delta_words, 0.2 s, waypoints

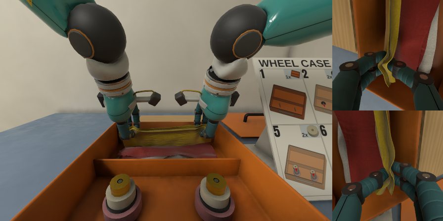R 102 150 316, 0 87 50, -1 -50 87, 0, tips 0 -5 147, 12 9 148, -12 9 148. L -95 151 312, -1 86 50, 1 50 -86, 0, tips 0 5 146, 12 -8 148, -12 -8 147. Base. Head 0 16. Camera 225, 0 28 96, 100 0 0

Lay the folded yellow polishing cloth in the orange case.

R down 9 near 9 tipnear 2t500518491i500485493m500485493 L down 8 near 9 tipnear 1t500483491i500516493m500514494 B500500500
